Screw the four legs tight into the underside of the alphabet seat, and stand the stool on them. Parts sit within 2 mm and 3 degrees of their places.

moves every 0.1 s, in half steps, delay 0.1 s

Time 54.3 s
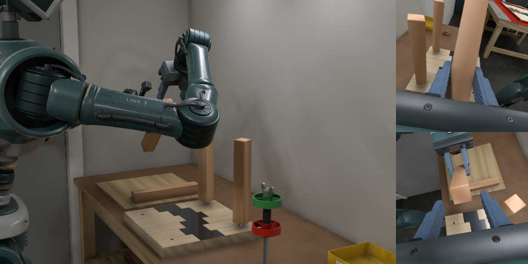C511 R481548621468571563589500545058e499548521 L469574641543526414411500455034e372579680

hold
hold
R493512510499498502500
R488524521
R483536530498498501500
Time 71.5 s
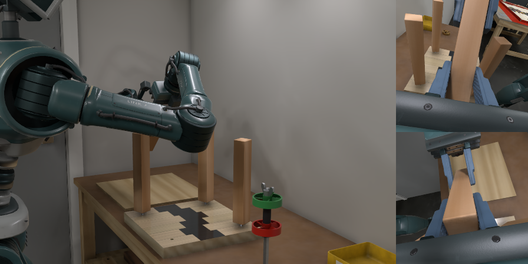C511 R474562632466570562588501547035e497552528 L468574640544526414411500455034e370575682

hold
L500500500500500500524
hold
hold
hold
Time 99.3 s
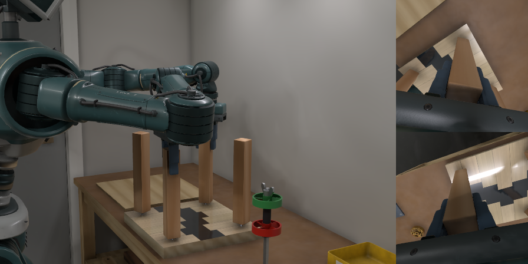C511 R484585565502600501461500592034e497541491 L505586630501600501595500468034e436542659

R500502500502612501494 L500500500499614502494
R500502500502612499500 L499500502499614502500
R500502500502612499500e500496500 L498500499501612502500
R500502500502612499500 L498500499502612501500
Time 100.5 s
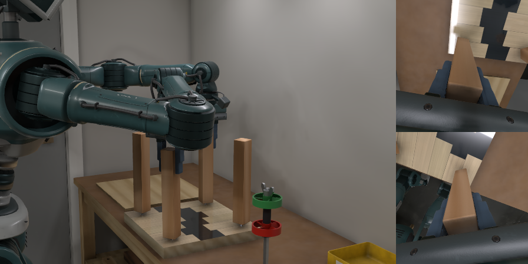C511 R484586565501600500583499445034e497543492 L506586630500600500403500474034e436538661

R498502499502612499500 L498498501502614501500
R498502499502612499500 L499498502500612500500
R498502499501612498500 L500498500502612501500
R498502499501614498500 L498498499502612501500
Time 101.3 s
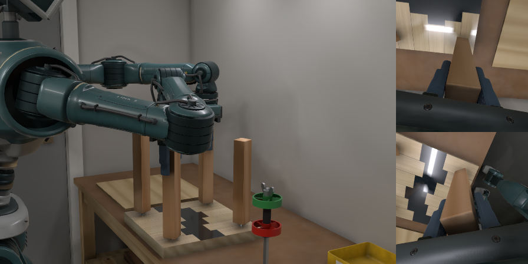C511 R484586565501600501449501414045e496545492 L505586630500600501470500595042e436536661

R500500500498394499500 L501502498500394500500
R500500500498386499500 L500502500500386500500
R502500501498386499500 L500500500500384500500
R500498500498386499500 L500500500500384500500
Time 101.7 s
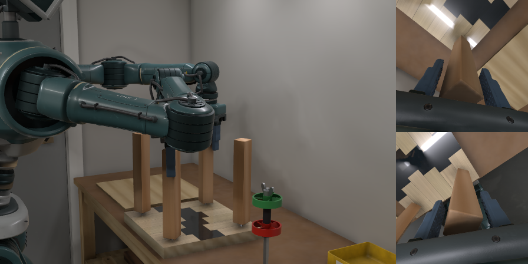C511 R484586565502600501519500402058e497544492 L505586630500600501414500551058e436536660

R500500500498386499500 L500500500500386500500
R500500500500384500500 L500500500500386500500e498512499
R500500500500384500500 L500500500501386498500
R500500500498386499500e501492496 L501500498501386498500
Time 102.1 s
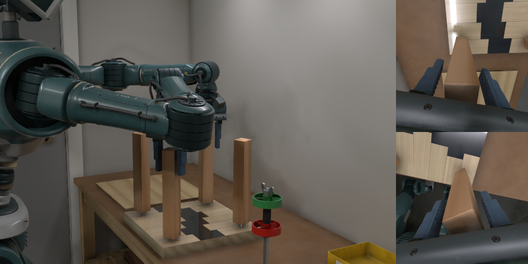C511 R484586565502600501586499449058e497544492 L505586630500600500405500470058e436538660

R500500500498386499500 L500500500500384500500
R500500500498386501500 L500502500500384500500
R500500500498386501500 L500502500500386500500
R502500501498386499500 L500500500500386500500
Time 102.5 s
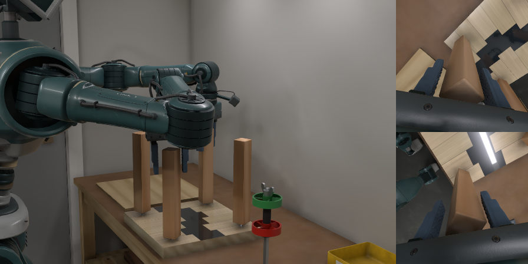C511 R484586565502600501598498519058e497542491 L505586630500600501449501414058e436539660

R500500500498384499500 L500498500501386498500
R500500500498400499472 L500500500501400498472
R500500500500478500500e501492498 L500500500500478500500
R500500500502562501500 L499500502500562500500
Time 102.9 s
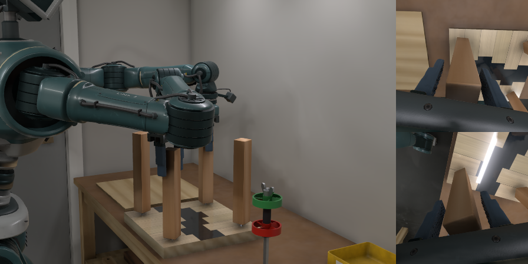C511 R484586565502600501553498585053e497542492 L505586630501600501529501404052e436540660

R500500500502606501500 L500500500500606500500
R500500500502614501500 L500500500500614500500
R500500500502614501500 L500500500500614500500
R500500500502614499500 L500500500500614500500
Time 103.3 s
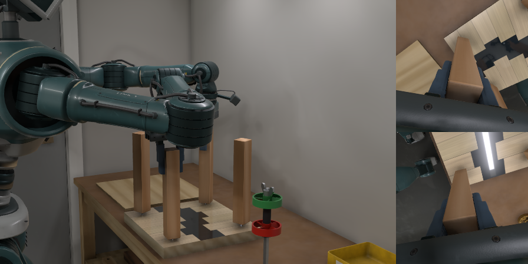C511 R484586565501600500596498528034e497542492 L505586630501600500457501410034e436539660

R498500499502616499494 L500500500502616501494
R498500499502616499500e500496500 L500500500502616501500
R498500499502614499500 L500500500500614500500
R498500499502614499500 L500500500500614500500
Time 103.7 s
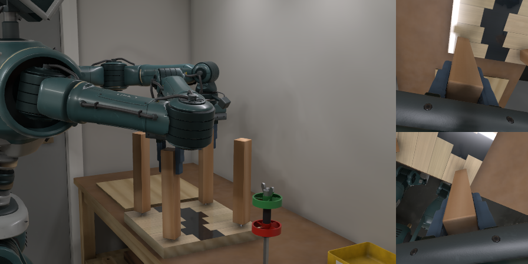C511 R484586565501600501585499447034e497543492 L505586630501600500404501471034e436538661

R498500499501614498500 L499500498502616501500
R498500499501614498500 L499500498502616501500
R498500499502614499500 L498500499502614501500
R496500499502616499500 L498500499502614501500
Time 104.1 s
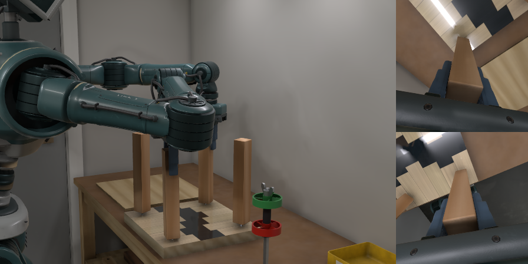C511 R484586565501600500518500402034e497544492 L506586630500600500414500552034e436537661

R496500499501616498500 L498500499502616501500
R498500501501606498500 L498500499501608502500
R498500501501568498500 L498500499502568501500
L496500501500526500500
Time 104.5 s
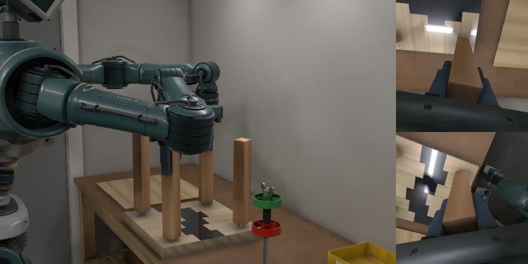C511 R484586565501600501444501417034e496545492 L506586629500600501475499597034e436536660

R498500501501504498500
hold
R498500499500500500500 L498500499500500500500
hold
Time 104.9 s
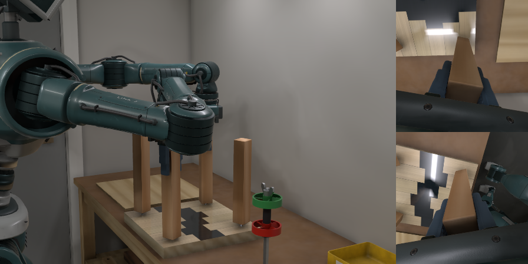C511 R484586565501600501439501421034e496545492 L506586630500600500480500598034e436536661

hold
R498500501
R498500501500494500524 L498500501500496500524
R498500501501460498500 L498500501500462500500
R496500501499418498500 L498500501500418500500
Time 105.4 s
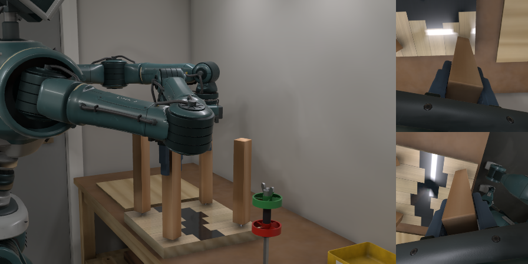C511 R484586565501600501440501420040e496545492 L506586630500600500480500598037e436536660

R498500499498394499500 L498500499500394500500
R500500500498388499500 L500500500500388500500
R502500499498388499500 L500500500500386500500
R500500500498388499500 L500500500500386500500
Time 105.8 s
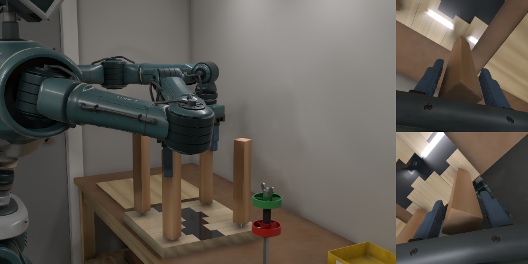C511 R484586565501600500504500400058e496545492 L505586630500600501423500564058e436536661

R500500500500388500500 L500500500500388500500
R500500500500388500500 L500500500500388500500
R500500500498388499500e501492496 L501500498500388500500
R500500500498388499500 L501500498500388500500
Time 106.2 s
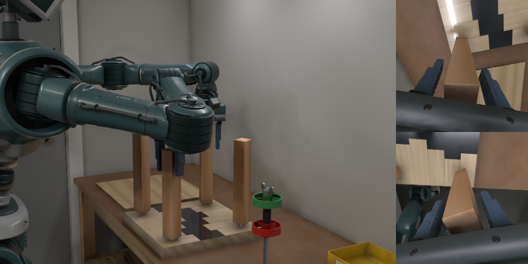C511 R484586565502600501575499434058e496545492 L505586630500600501401500487058e436537660

R500500500498388501500 L500500500501388498500
R500500500498388501500 L499500502501388498500
R500500500498388499500 L499500502500388500500
R500500500500386500500 L500500500500386500500
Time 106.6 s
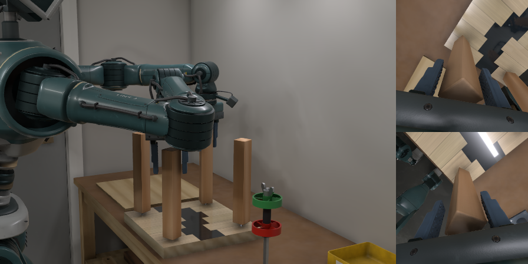C511 R484586565502600500600498510058e497543492 L505586630501600501441501419058e436537661

R500500500500386500500 L501500498500386500500
R500500500498388499500 L501500498501388498500
R500500500498388499500e501488502 L500500500501388498500
R500500500498388501500 L499500502500388500500
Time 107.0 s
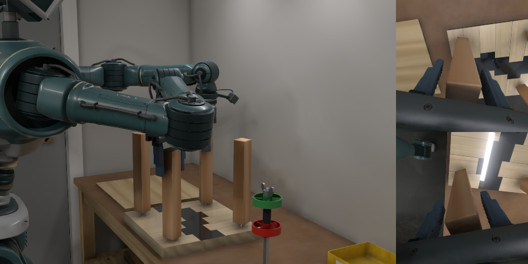C511 R484586565502600501561498579058e497543491 L505586629501600501519501402058e436538660

R500500500498388501500 L499500502500388500500
R500500500498388499500 L500500500500388500500
R500500500498388499500 L498502499500388500500
R500500500498388499500 L500500500500388500500e502516494
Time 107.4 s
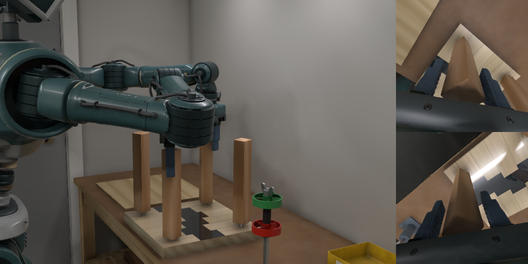C511 R484586565502600501484500599058e497542491 L505586630501600501585500447058e436539660

R500500500498388501500 L500500500500388500500
R500500500498392501472 L500500500500392500472
R500502500500460500500 L500500500500460500500
R500500500502548499500 L500500500500548500500
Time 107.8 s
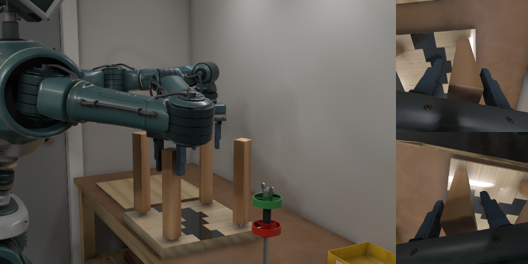C511 R484586565502600501418501557052e497541491 L505586630500600501597500524057e436542659

R500500500502600501500 L500500500500600500500
R500500500502612501500e500498500 L500500500500612500500
R498500501500612500500 L498500499500612500500
R498500501500612500494 L498500499500612500500
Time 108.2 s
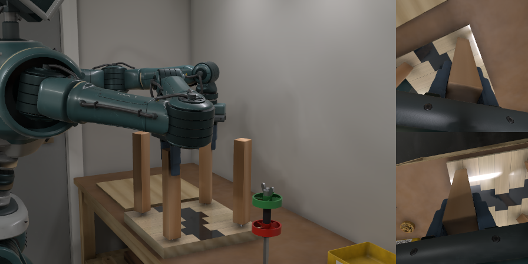C511 R484586565502600501458500591034e497542491 L506586630501600501596500472034e436541660

R498500499502612501500 L498500499499612502494
R498500499502612501500 L498500499499612502500
R498500499502612501500 L498500499499612502500
R498500499502614501500 L498500501499614502500
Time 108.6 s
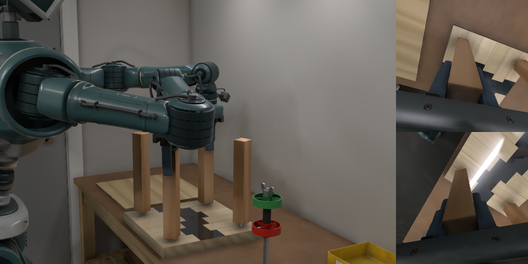C511 R484586565502600501537499593034e497543491 L506587630501600501546500411034e436539660

R498500499502614499500e500498500 L498500501500614500500
R498500499502612499500 L498500499502612501500
R498500499502612499500 L498500499501612502500
R498500499502612499500 L498500499501612502500
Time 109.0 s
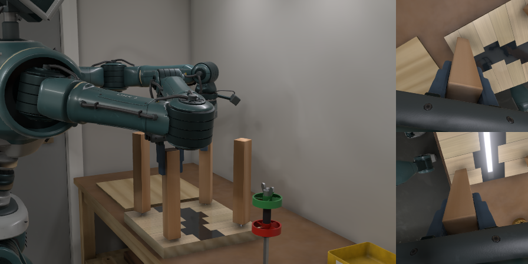C511 R484586565502600500593498536034e497543492 L505587630501600500466501406034e436538661

R498500499502612499500 L498500501502612501500
R498500499502612499500 L498500501502612501500
R498500499502614499500 L498500501502614501500
R498500499502614499500e499498496 L498500499502614501500
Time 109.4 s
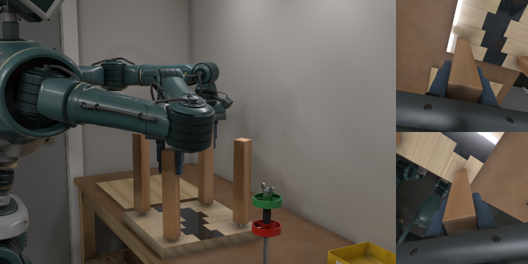C511 R484586565501600500590499457034e497544492 L505587630501600500408501460034e436537661

R498500499502612499500 L498500499502612501500
R498500499501612498500 L498500499502612501500
R496500501501612498500 L498500501502612501500
R496500499501612498500 L498500501502612501500
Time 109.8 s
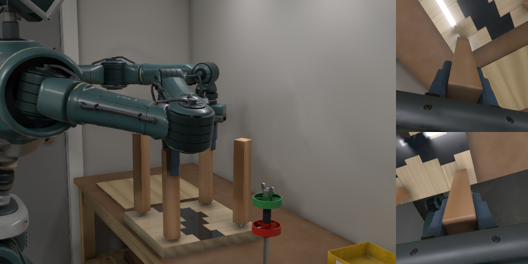C511 R484586565501600501530500405034e496545492 L505587629500600500408500540034e436536661

R496500499501612498500 L498500501502612501500
R498500499501608498524 L498500499502608501524
R496500501501538498500 L498500499502540501500
R496500501499450498500e502494499 L498500501500452500500
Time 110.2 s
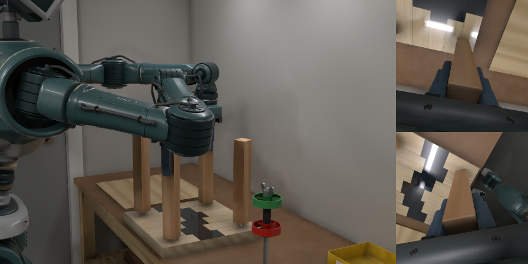C511 R484586565501600501452501412035e496546492 L505587630500600500465500594034e436536661

R500500500499400498500 L502498501500398500500
R502500499498388499500 L502500501500386500500
R502500499498386499500 L501500498500386500500
R500500500498384499500 L500500500500386500500
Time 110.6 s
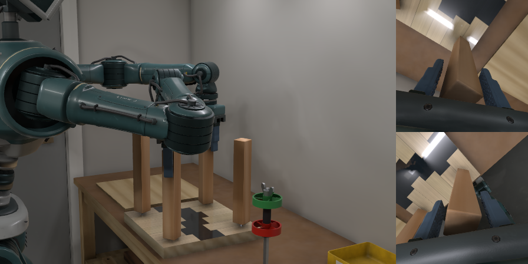C511 R484586565502600501504501400058e496545492 L505587630500600500422500562058e436536661

R500500500498384499500 L499500502500384500500
R500500500498386499500 L500500500500384500500
R500500500498386499500 L500500500500386500500
R500500500498386501500e502490501 L500500500500386500500
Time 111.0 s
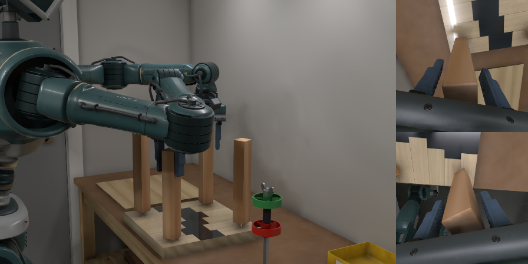C511 R484586565502600501577499436058e496545492 L505587630500600500401500484058e436537661

R500500500498386501500 L500500500501386498500
R502500501500386500500 L500500500501386498500
R500500500500384500500 L500500500500384500500
R500500500498384499500 L500500500500384500500e501514496
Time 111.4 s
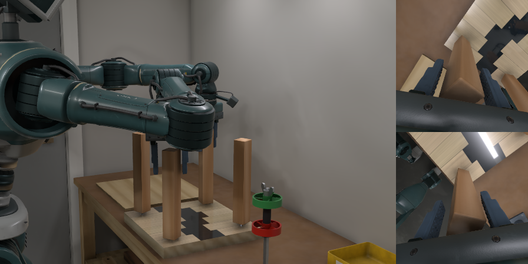C511 R484586565502600501599498514058e497543492 L505587630501600501445501416058e436537661

R500500500498386499500 L500500500500386500500
R500500500498392499472 L500502500500392500472
R500500500500460500500 L500502500500460500500
R500500500500548500500 L500500500500548500500
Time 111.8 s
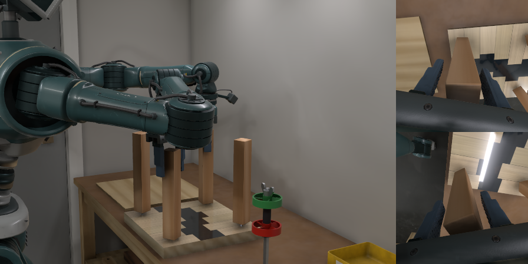C511 R484586565502600501557498582058e497543491 L505587630500600501524500403055e436540660

R500500500502600501500 L500498500500600500500
R500500500502614501500 L500498500500614500500
R498502499502616501500e501500498 L500498500500616500500
R498502499502616499500 L500498500500616500500
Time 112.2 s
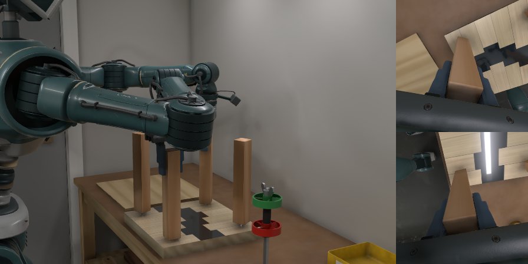C511 R484586565502600501591498541034e497544492 L505587630500600500471500404034e436539660

R498502499502616499494 L500498500500614500494
R498502499502616499500 L498498499500614500500
R496502499502614499500 L498498499500614500500
R496502499502614499500 L498498499500616500500
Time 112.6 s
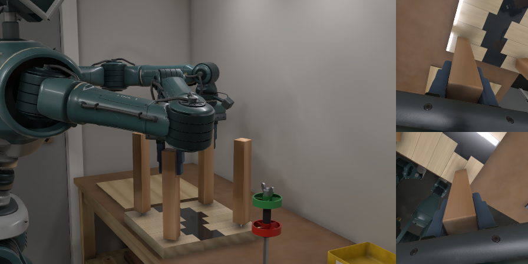C511 R484586565501600500595499469034e497544492 L505587630500600500415500448034e436538661

R496502499501614498500 L499498498500616500500
R496502499501616498500e501500498 L499498498500614500500
R496502499501616498500 L498498499500614500500
R496502499501614498500 L498498499500616500500
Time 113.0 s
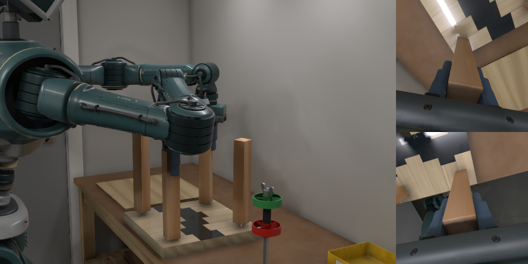C511 R485586565501600501532500405034e496545492 L506587630500600500408500538034e436537661

R496502501501614498500 L496498499501616502500
R494502500501612498500 L496498499502612501500
R494502500501578498500 L496498499500576500500
R496502501501534498500 L496498499501532502500
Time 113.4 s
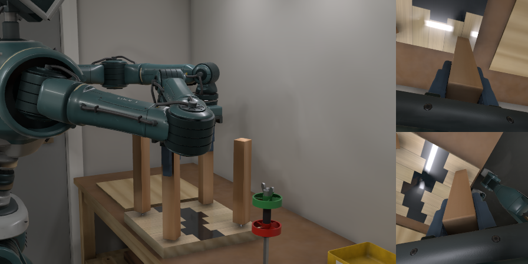C511 R485586565501600501452501412034e496546492 L506587630501600501466500594034e436536661

L498498499502508501500
hold
hold
R498500499500500500500
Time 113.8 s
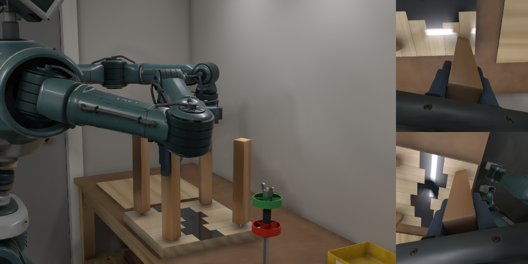C511 R484586565501600501439501421034e496546492 L505587630500600501480500598034e436536661

hold
hold
hold
R498500499500500500500
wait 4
R498500501501452498524 L498498499500454500524
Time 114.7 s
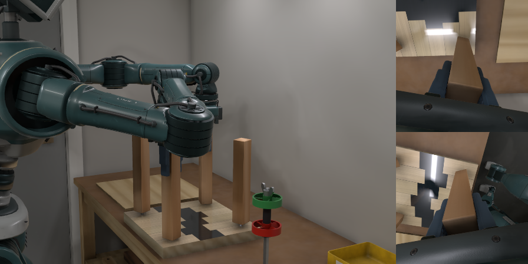C511 R485586565501600501439501421034e496546491 L505587630500600501480500598034e436536661

R496500501499406498500 L498498499500408500500
R498500501498388499500 L498500499500386500500
R500500500498388499500 L500502500500386500500
R502500501498388499500 L500502500500388500500
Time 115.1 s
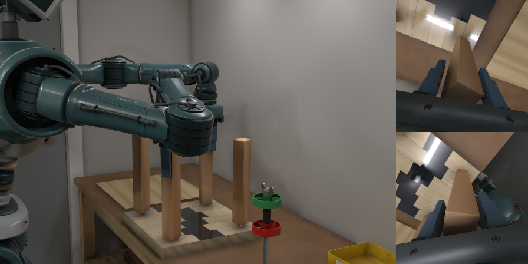C511 R484586565502600500487501401057e496546492 L505587629500600500434500575056e436536661

R500500500498388499500 L500500500500388500500
R500500500498388499500 L500500500500388500500
R500500500499388502500 L500500500500388500500
R500500500499388502500e501488498 L500500500500388500500
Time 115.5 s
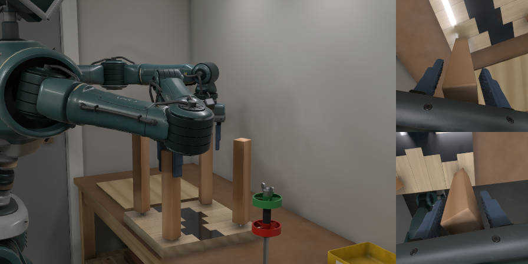C511 R484586565502600500555499416058e496546492 L505587629500600501401500513058e436537661

R500500500498388499500 L500500500500388500500
R500500500498386499500 L500500500500386500500
R500500500498386499500 L500500500500386500500
R500500500500388500500 L500500500501388498500
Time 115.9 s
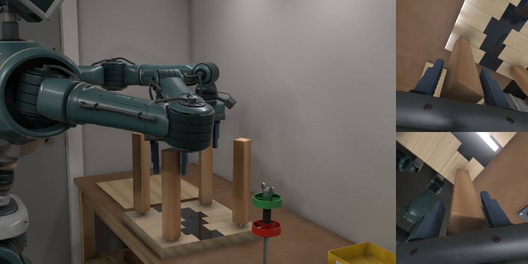C511 R484586565502600500600498493058e497544492 L505587629500600500429500429058e436537660

R500500500500388500500 L499500502501388498500
R500500500498388501500 L499500502500388500500
R500500500498388499500 L500500500500388500500
R500500500498388499500 L501500498500388500500
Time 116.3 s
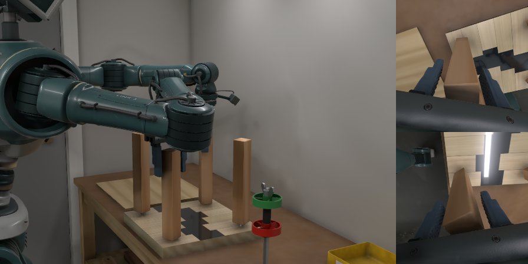C511 R484586565502600501573498568058e497544491 L505587630500600501503501400058e436538661

R500500500498388499500 L500500500500388500500
R500500500498388499500e501492498 L500500500500388500500
R500500500498388501500 L500502500500388500500
R500500500498388501500 L500502500501386498500
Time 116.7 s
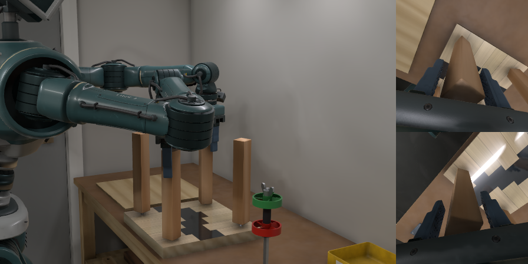C511 R484587565502600501500499600058e497543491 L505587630500600501575500434058e436539660

R500500500498386499500 L500500500501386498500e501514498
R500500500498386499500 L499498502500388500500
R500500500498402499472 L500500500500404500472
R500500500500478500500 L500502500500478500500
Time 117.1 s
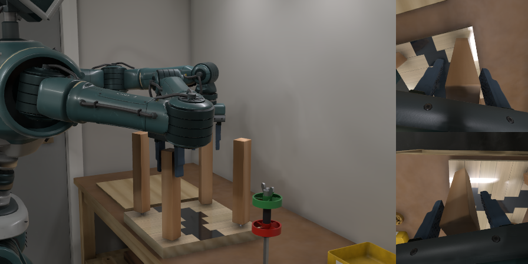C511 R484586565502600501427501568058e497542491 L505587630501600501600499510058e436541660

R500500500502562501500 L500500500500560500500
R500500500502604501500 L500500500500604500500
R500500500502612501500e500498500 L500500500500612500500
R500500500500612500500 L500500500500612500500
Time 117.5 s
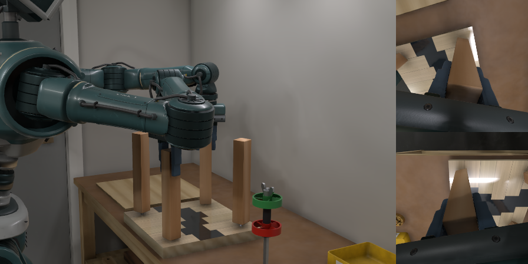C511 R484586565502600501436500577034e496543491 L505587630501600501600499498034e436541660

R500500500500614500500 L500500500500614500500
R500500500502614499494 L500500500500614500494
R500500500502612499500 L498500499500612500500
R500500500502612499500 L498500499500612500500
